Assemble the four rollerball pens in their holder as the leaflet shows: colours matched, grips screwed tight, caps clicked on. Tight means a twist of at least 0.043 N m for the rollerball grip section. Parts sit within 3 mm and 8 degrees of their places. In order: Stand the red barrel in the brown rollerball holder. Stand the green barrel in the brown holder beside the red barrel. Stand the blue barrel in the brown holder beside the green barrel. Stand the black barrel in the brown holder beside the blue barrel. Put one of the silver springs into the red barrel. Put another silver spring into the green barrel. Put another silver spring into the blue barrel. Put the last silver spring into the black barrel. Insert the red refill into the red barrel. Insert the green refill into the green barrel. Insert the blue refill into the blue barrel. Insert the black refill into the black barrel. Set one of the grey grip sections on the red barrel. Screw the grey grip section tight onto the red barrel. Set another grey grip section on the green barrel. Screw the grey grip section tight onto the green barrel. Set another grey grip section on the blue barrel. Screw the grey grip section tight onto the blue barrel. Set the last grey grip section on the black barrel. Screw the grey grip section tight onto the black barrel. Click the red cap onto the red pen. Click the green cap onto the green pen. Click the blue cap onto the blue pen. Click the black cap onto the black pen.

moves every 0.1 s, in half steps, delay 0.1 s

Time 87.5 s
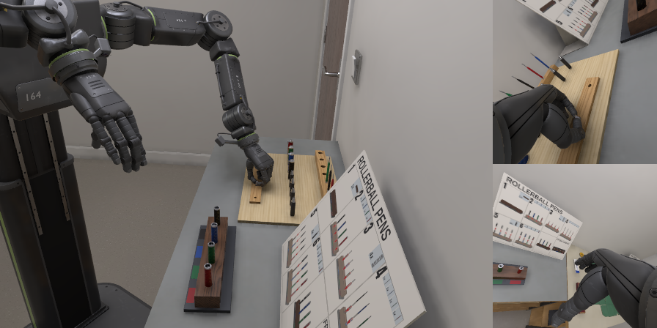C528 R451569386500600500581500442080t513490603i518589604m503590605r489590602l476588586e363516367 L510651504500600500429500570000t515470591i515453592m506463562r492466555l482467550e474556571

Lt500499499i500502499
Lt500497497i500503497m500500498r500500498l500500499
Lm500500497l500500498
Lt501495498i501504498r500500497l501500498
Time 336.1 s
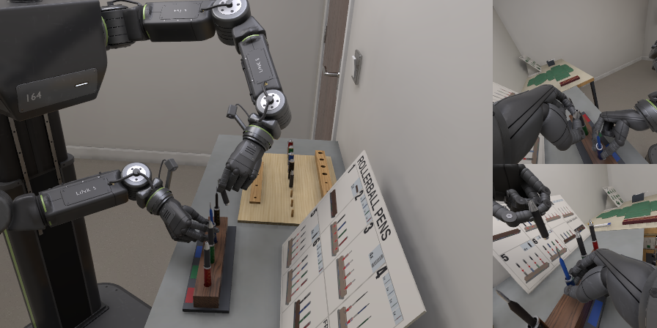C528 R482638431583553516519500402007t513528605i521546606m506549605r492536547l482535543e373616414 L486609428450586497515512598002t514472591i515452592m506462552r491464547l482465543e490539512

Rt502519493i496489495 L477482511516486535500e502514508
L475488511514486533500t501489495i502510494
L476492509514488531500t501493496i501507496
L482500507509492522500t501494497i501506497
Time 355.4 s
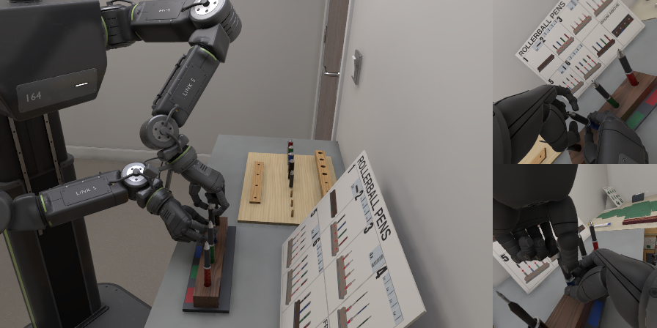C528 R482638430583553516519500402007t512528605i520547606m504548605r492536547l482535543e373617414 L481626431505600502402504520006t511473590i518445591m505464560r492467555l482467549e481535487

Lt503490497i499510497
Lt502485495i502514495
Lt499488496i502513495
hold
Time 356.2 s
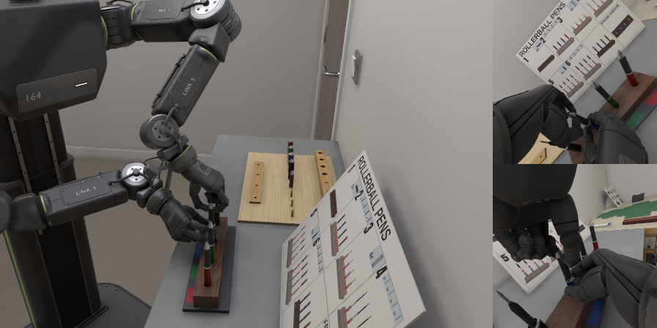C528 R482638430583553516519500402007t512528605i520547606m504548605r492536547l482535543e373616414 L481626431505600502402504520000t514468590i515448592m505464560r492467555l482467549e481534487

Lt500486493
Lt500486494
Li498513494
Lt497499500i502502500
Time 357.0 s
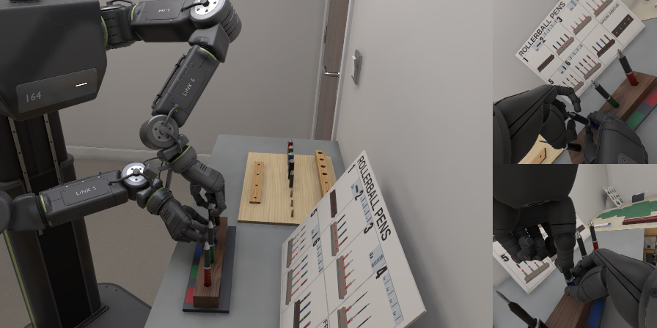C528 R482638430583553516519500402007t512528605i520547606m504548605r492536547l482535543e373617414 L481626431505600502402504520000t504468590i525449592m505464560r492467555l482467549e481535487

Lt509506500i492495500
Lt511504500i490496500
Lt507500499i493501499
Lt504493497i498507497
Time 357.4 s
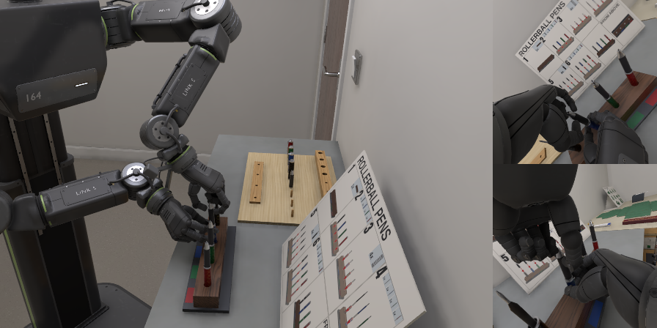C528 R482638430583553516519500402007t512528605i520547606m504548605r492536547l482535543e373617414 L481626431505600502402504520006t514473590i515444592m505464560r492467555l482467549e481535487

Lt502487495i501513495
Lt501486495i502513495
Lt499489496i502512495
Lt499489495
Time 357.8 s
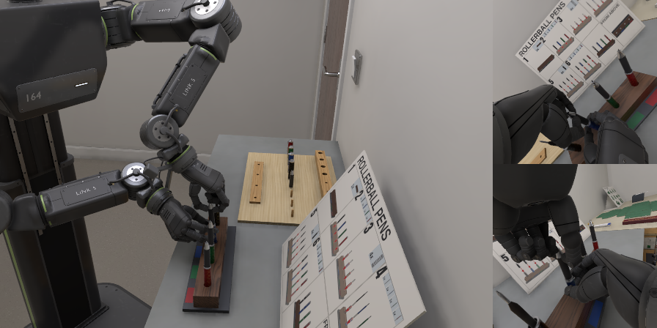C528 R482638430583553516519500402007t512528605i520547606m504548605r492536547l482535543e373616414 L481626431505600502402504520000t515468590i515448591m505464560r492467555l482467549e481535487

Lt499488495i503513494
Lt499488494
Lt500487494
hold
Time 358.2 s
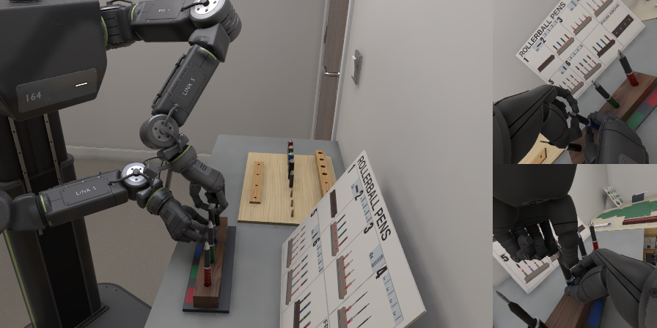C528 R482638430583553516519500402007t512528605i520547606m504548605r492536547l482535543e373616414 L481626431505600502402505520000t510467590i521451591m505464560r492467555l482467549e481535487

Lt504487494i496512494
hold
Lt505487494
L498502502t497500500i503500500
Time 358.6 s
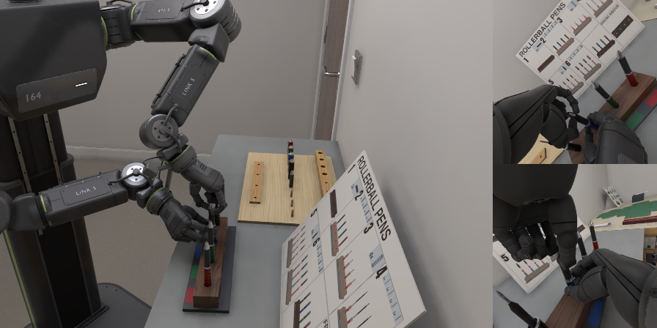C528 R482638430583553517519500402007t512528605i520547606m504548605r492536547l482535543e373616414 L481626431505600502402505520000t508466590i520451592m505464560r492467555l482467549e481534487

Lt495502499i505498499
Lt496503499
Lt501505500i500495500
Lt507506500i494495500
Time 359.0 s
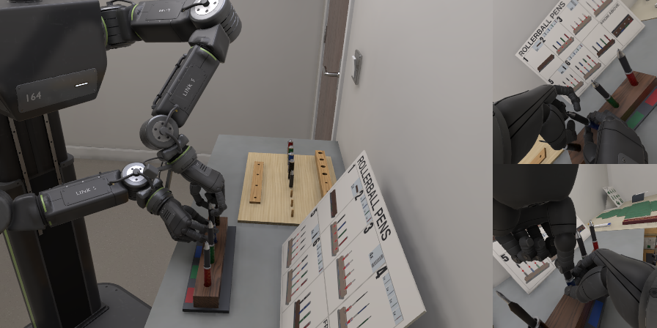C528 R482638430583553516519500402007t512528605i520547606m504548605r492536547l482535543e373617414 L481626431505600502402504520000t504468590i525449591m505464560r492467555l482467549e481535487

Lt510505500i490495500
Lt509502500i492498500
Lt505496499i496504499
Lt503489496i500511496
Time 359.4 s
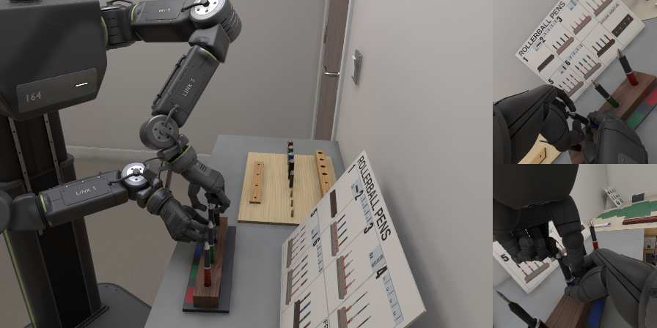C528 R482638430583553516519500402007t512528605i520547606m504548605r492536547l482535543e373617414 L481626431505600502402504520005t515472590i515445591m505464560r492467555l482467549e481535487

Lt502485495i502515495
Lt499489496i502512495
Lt499489495
Lt499489494i503513493
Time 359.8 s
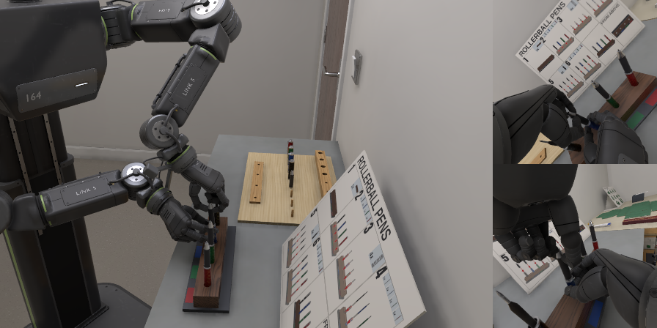C528 R482638430583553516519500402007t512528605i520547606m504548605r492536547l482535543e373616414 L481626431505600502402504520000t514468590i515448592m505464560r492467555l482467549e481535487

Lt500488494
Lt500488494
Lt501488494i496512494
Lt503488494
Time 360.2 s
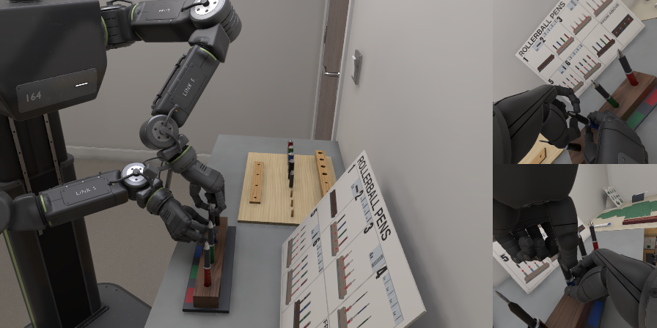C528 R482638430583553516519500402007t512528605i520547606m504548605r492536547l482535543e373616414 L481626431505600502402504520000t509466589i523452591m505464560r492467555l482467549e481535487

Lt504488495i494510494
hold
Lt499500500i501498500
Lt496505501i504493502
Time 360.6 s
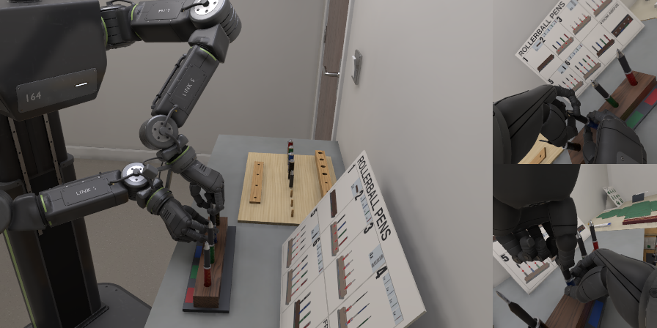C528 R482638430583553517519500402007t512528605i520547606m504548605r492536547l482535543e373616414 L481626431505600502402504520000t507462589i521457589m505464560r492467555l482467549e481535487

Li504492502
Lt499506501i501494501
Lt504506500i496494500
Lt509506500i491495500
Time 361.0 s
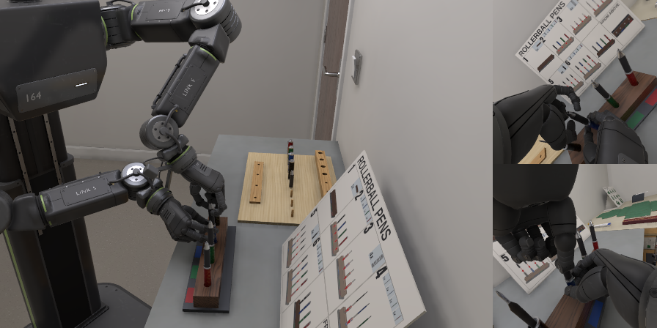C528 R482638430583553516519500402007t512528605i520547606m504548605r492536547l482535543e373616414 L481626431505600502402504520001t505469590i524448591m505464560r492467555l482467549e481535487

Lt510504500i491496500
Lt507499499i494502499
Lt504492497i499509497
Lt502486495i502514495
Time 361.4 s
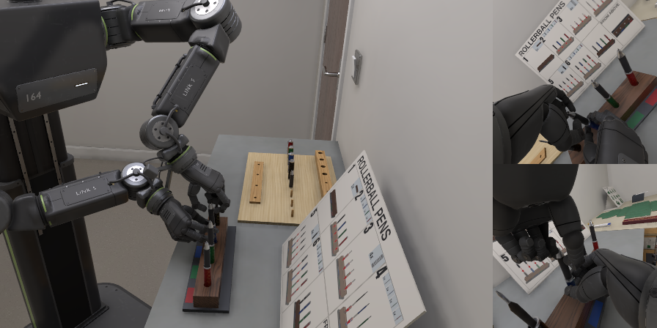C528 R482638430583553516519500402007t512528605i520547606m504548605r492536547l482535543e373616414 L481626431505600502402504520002t515470589i515447591m505464560r492467555l482467549e481535487

Lt499487495i502513495
hold
hold
Lt500488495i503513494
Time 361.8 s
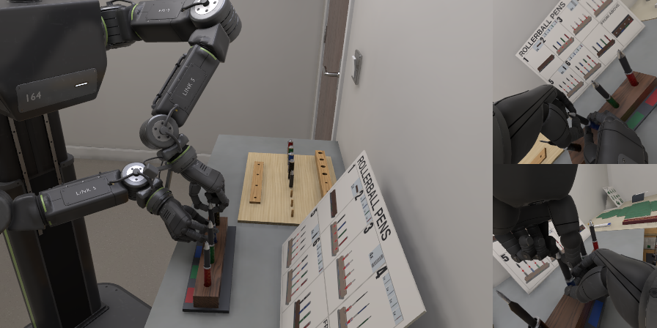C528 R482638430583553517519500402007t512528605i520547606m504548605r492536547l482535543e373616414 L481626431505600502402504520000t514468590i515448592m505464560r492467555l482467549e481535487

Lt500488494
Lt500487494
Lt501487494i498513493
Lt503487494
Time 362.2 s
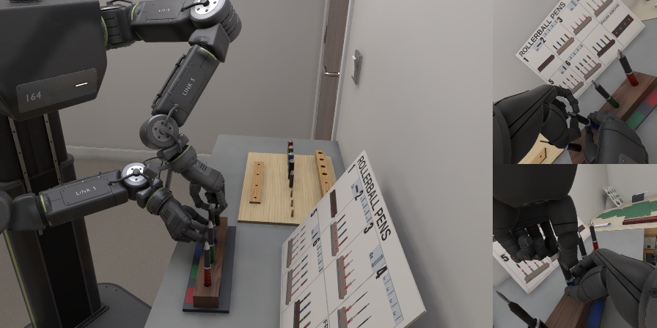C528 R482638430583553516519500402007t512528605i520547606m504548605r492536547l482535543e373616414 L481626431505600502402505520000t509466590i521451592m505464560r492467555l482467549e481535487

Lt504487494
Lt498499500i502502500
Lt496500500i504500500
Lt494502500i504498500
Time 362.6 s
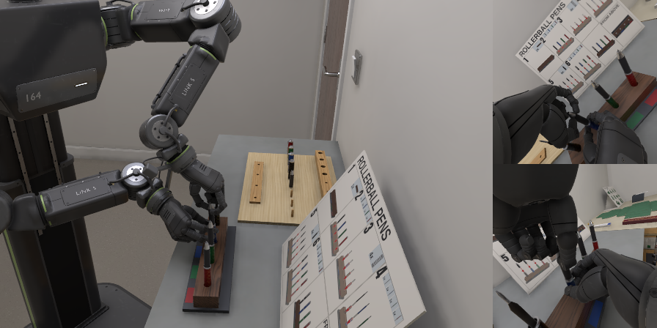C528 R482638430583553516519500402007t512528605i520547606m504548605r492536547l482535543e373616414 L481626431505600502402504520000t507466590i523452592m505464560r492467555l482467549e481535487

Lt497503500
Lt502505500i498495500
Lt508506500i493495500
Lt511505500i490495500
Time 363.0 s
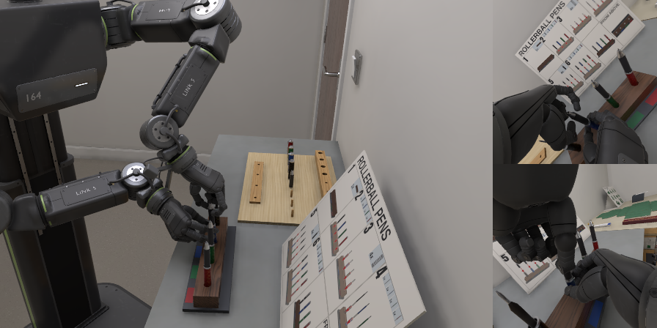C528 R482638430583553516519500402007t512528605i520547606m504548605r492536547l482535543e373617414 L481626431505600502402504520003t507470590i522447592m505464560r492467555l482467549e481535487

Lt509501499i493499499
Lt505495498i497506498
Lt502488496i500512496
Lt502486495i502514495
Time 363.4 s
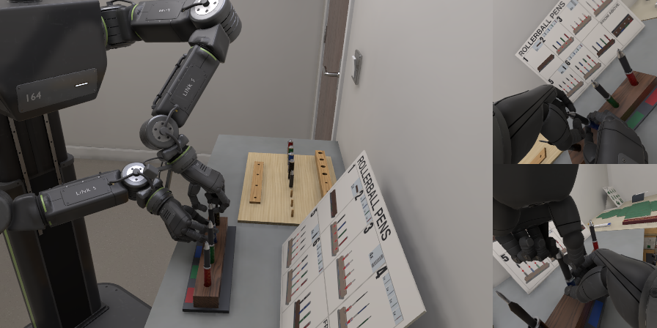C528 R482638430583553517519500402007t512528605i520547606m504548605r492536547l482535543e373617414 L481626431505600502402504520000t515468589i515448591m505464560r492467555l482467549e481535487

Lt499489496i502512495
Lt499489495
Lt499488494
Li502513493
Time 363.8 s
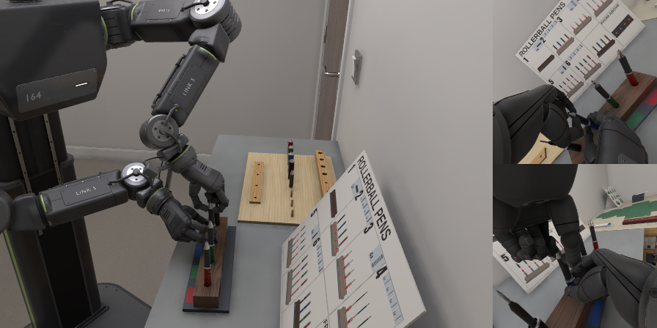C528 R482638430583553517519500402007t512528605i520547606m504548605r492536547l482535543e373616414 L481626431505600502402504520000t514468590i515448592m505464560r492467555l482467549e481535487

Lt500487494
Li503513494
hold
Lt500486494
Li499513494
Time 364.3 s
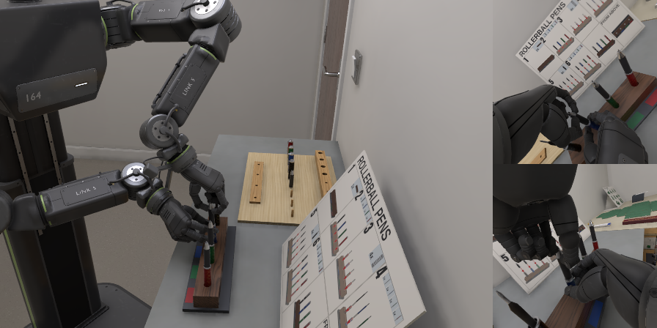C528 R482638430583553516519500402007t512528605i520547606m504548605r492536547l482535543e373616414 L481626431505600502402505520000t511467590i520450592m505464560r492467555l482467549e481535487

Lt495499499i504502499
Lt493501499i504499499
Lt494502499i504498499
Lt499505500i500495500
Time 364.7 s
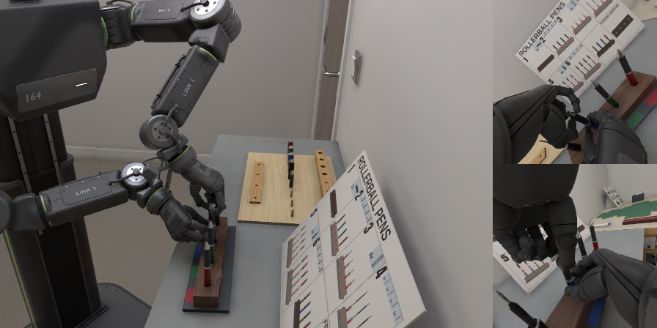C528 R482638430583553516519500402007t512528605i520547606m504548605r492536547l482535543e373617414 L481626431505600502402504520000t504467590i524450591m505464560r492467555l482467549e481535487

Lt506506500i495495500
Lt510506500i491495500
Lt510503500i491498500
Lt506497499i495503499
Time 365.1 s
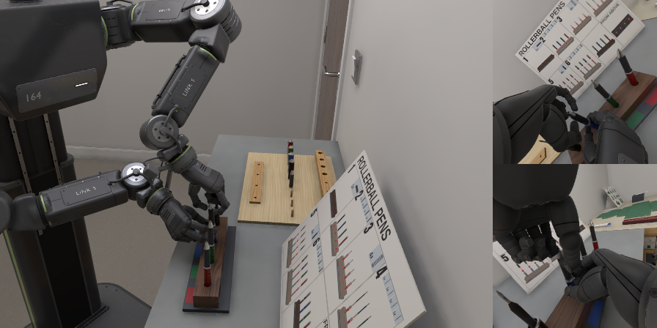C528 R482638430583553516519500402007t512528605i520547606m504548605r492536547l482535543e373617414 L481626431505600502402504520006t513473590i517445591m505464560r492467555l482467549e481535487

Lt503490497i499510497
Lt502485495i502514496
Lt499488496i502513495
Lt499489495
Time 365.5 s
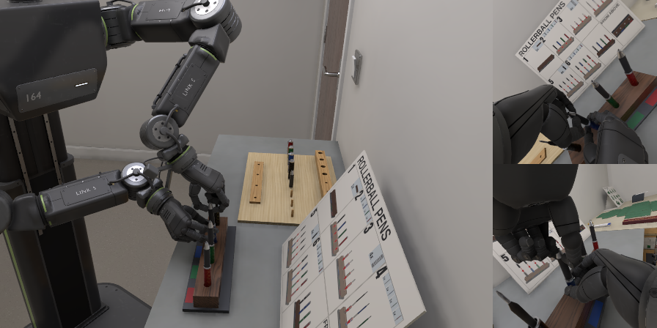C528 R482638430583553516519500402007t512528605i520547606m504548605r492536547l482535543e373616414 L481626431505600502402504520000t515468590i515448592m505464560r492467555l482467549e481535487

Lt499489494
Lt500488493i503513493
hold
Lt500487494
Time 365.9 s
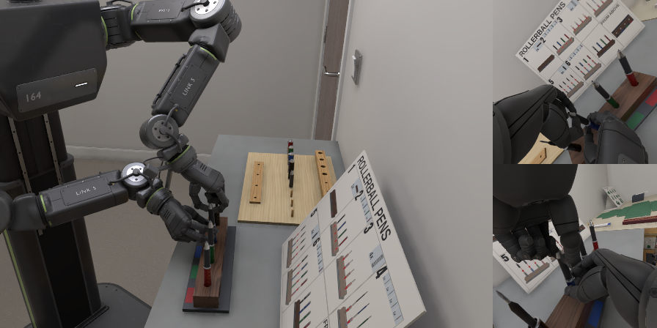C528 R482638430583553516519500402007t512528605i520547606m504548605r492536547l482535543e373616414 L481626431505600502402505520000t513467590i520449592m505464560r492467555l482467549e481535487

Lt501487494i498513493
hold
Lt504487495i496512494
Lt497499500i502502500
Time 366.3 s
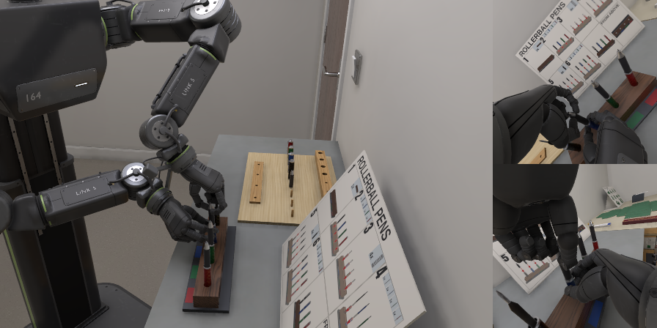C528 R482638430583553516519500402007t512528605i520547606m504548605r492536547l482535543e373616414 L481626431505600502402505520000t509466590i521451592m505464560r492467555l482467549e481535487

Lt495501500i504500500
Lt495502500i504498500
Lt498504500i502496500
Lt503506500i497494500
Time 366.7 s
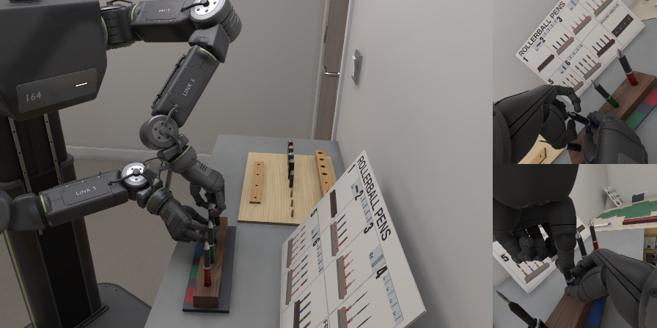C528 R482638430583553516519500402007t512528605i520547606m504548605r492536547l482535543e373617414 L481626431505600502402504520000t504467590i525450592m505464560r492467555l482467549e481535487

Lt509506500i492494500
Lt510504500i490496500
Lt508500499i493501499
Lt504493497i498508497
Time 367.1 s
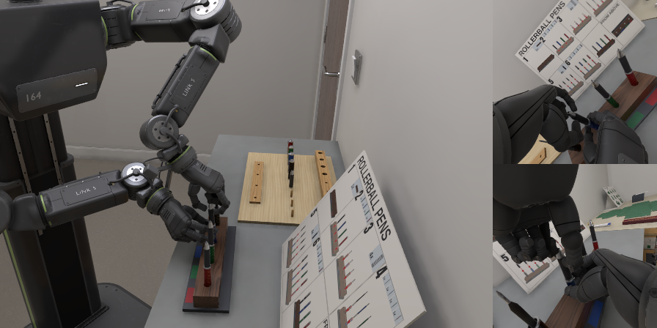C528 R482638430583553516519500402007t512528605i520547606m504548605r492536547l482535543e373617414 L481626431505600502402504520006t514473590i515445592m505464560r492467555l482467549e481535487

Lt502487495i501513495
Lt501486495i502513495
Lt499489496i502512495
hold
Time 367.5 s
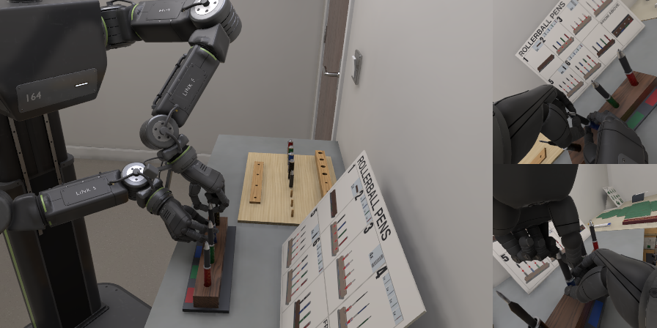C528 R482638430583553516519500402007t512528605i520547606m504548605r492536547l482535543e373616414 L481626431505600502402504520000t515468589i515448592m505464560r492467555l482467549e481535487

Lt499488494i503513493
Li503513493
Lt500487494
Li498513493
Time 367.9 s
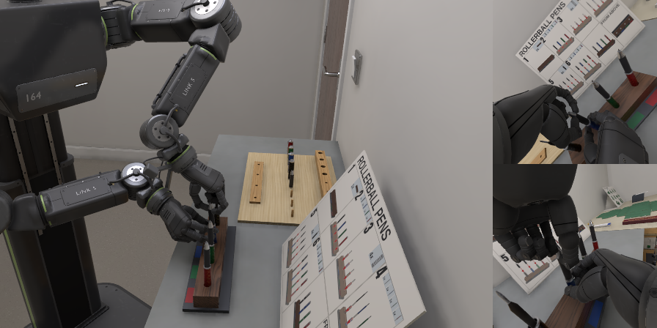C528 R482638430583553516519500402007t512528605i520547606m504548605r492536547l482535543e373616414 L481626431505600502402505520000t511467590i521450592m505464560r492467555l482467549e481535487

Lt503487494
Li497513494
Li501513494m500499501
Lt495499500i507502499
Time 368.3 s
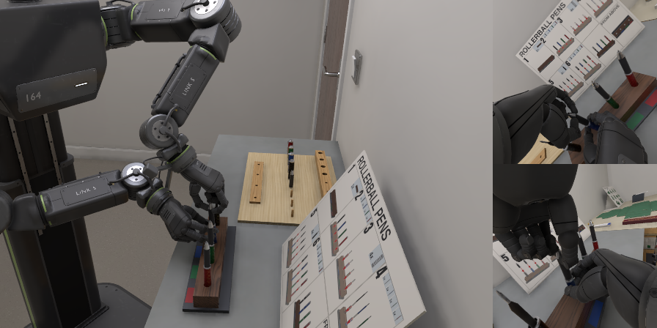C528 R482638430583553516519500402007t512528605i520547606m504548605r492536547l482535543e373616414 L481626431505600502402505520000t509466590i521451592m505464560r492467555l482467549e481535487

Lt493501499i504498499
Lt496503500
Lt501505500i500495500
Lt507506500i494495500
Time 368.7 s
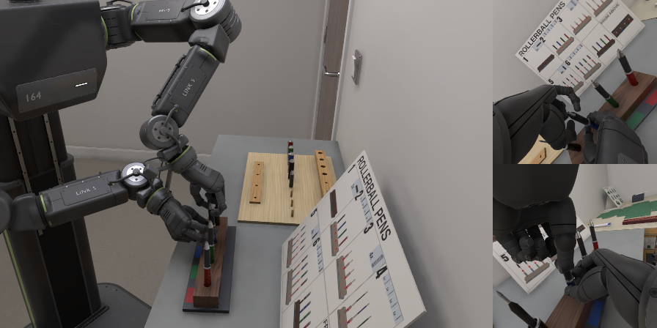C528 R482638430583553516519500402007t512528605i520547606m504548605r492536547l482535543e373617414 L481626431505600502402504520000t504468590i525449592m505463560r492467555l482467549e481535487

Lt510505500i490495500
Lt509502500i492498500
Lt506496498i496504498
Lt503489496i500511496
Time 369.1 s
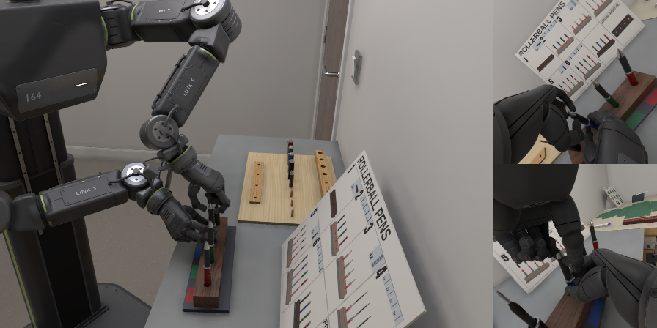C528 R482638430583553516519500402007t512528605i520547606m504548605r492536547l482535543e373617414 L481626431505600502402504520003t515471589i515446591m505463560r492467555l482467549e481535487

Lt502486495i502515495
Lt499489496
Li502512495
Lt498488495i502512494
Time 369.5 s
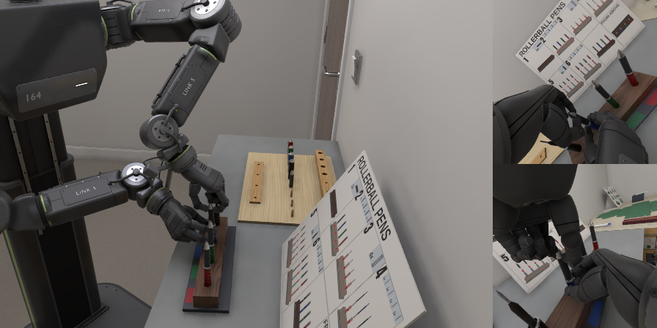C528 R482638430583553516519500402007t512528605i520547606m504548605r492536547l482535543e373616414 L481626431505600502402505520000t515468590i515448592m505463560r492467555l482467549e481534487

Lt499488494i503513493
Lt499487494
Li502513494
Rt501518493m501490495 Lt502487494i497512494
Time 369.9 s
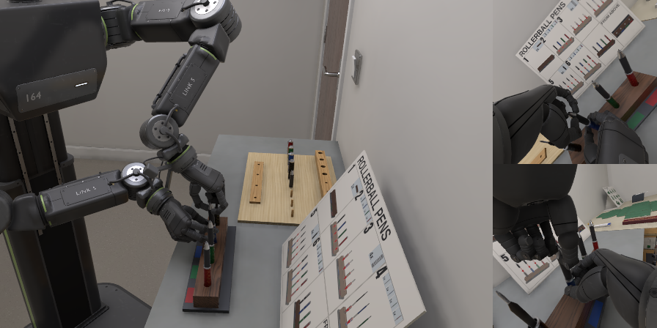C528 R482638430583553516519500402007t512528605i520547606m504548605r492536547l482535543e373616414 L481626431505600502402505520000t509466590i521451591m505463560r492467555l482467549e481535487

Lt504487494i496512494
hold
Rm499492496 Lt497498499i506503499
Lt494500499i506500499
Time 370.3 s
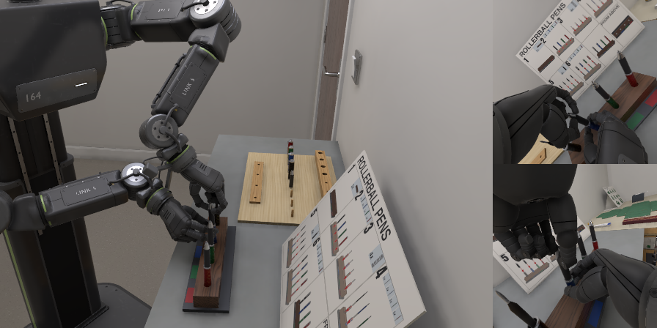C528 R482638430583553516519500402007t513528605i520546606m507548605r492536547l482535543e373617414 L481626431505600502402505520000t508466591i520451592m505463560r492467555l482467549e481534487

Lt495502499i505498499
Lt499504500i502496500
Lt505506500i496494500
Lt510506500i492495500
